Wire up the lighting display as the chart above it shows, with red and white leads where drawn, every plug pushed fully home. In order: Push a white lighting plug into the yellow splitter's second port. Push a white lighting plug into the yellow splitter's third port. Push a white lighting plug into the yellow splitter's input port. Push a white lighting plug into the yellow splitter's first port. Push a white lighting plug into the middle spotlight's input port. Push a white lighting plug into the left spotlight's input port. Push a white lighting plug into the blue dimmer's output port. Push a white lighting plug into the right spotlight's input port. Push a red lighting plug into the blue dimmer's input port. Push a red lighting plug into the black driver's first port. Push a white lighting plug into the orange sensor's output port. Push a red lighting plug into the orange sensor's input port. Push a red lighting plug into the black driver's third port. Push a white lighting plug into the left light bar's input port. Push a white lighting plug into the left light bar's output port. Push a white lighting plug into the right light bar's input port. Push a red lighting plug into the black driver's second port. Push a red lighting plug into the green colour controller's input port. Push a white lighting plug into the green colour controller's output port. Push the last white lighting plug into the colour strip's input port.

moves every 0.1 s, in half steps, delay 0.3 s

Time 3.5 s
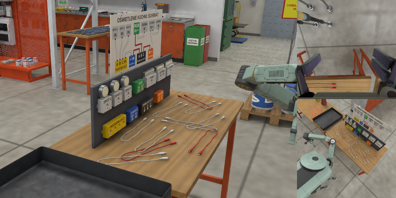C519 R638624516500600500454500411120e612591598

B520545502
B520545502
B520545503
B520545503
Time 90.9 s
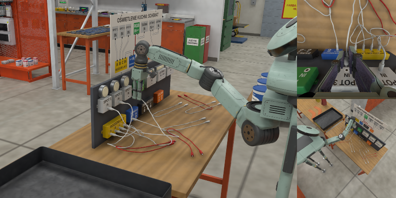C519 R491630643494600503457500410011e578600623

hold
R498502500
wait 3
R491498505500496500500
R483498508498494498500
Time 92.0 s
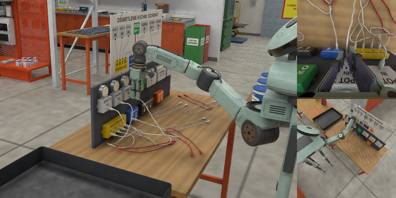C519 R488630644495600502460499409011e575600622

R495498503503500508500
R493496503503500508500
R491496505503500507500
R487496506
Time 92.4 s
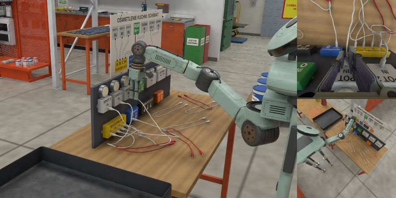C519 R487631645492600503460500408011e573601621

R485498508
R483498508
R487498506
R489498505
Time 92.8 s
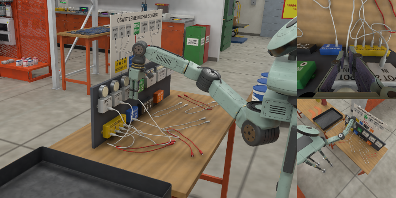C519 R486630645491599504460500408011e574601622

R495500503
R500500500
R502500498
hold
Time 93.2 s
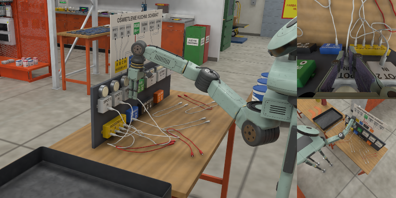C519 R485630646491600504460500408011e572601621

hold
R500498500500500500511
hold
hold
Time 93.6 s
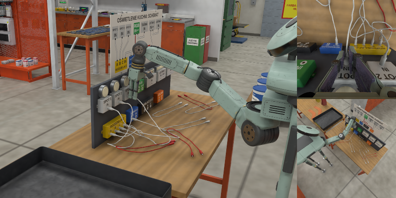C519 R486630646489599505460500408011e575601622

hold
R502498498
R515480492
R531462482e533474507
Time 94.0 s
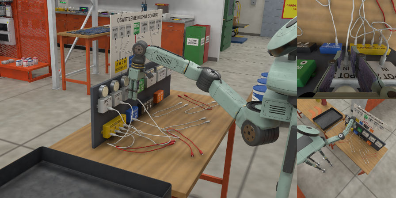C519 R486630645489599505460500408022e575601622

R547460456e553472514
R557470427e566478520
R560484408498498500500e562488521
R560492393498496498500e558490516
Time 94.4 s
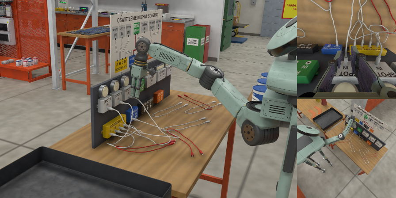C519 R490625643489599505460500409022e578598623

R558504389498492498500e549494513
R556518389497486495500e541502512
R548550408495472493500e526524516
R537582428495458491500e513546522
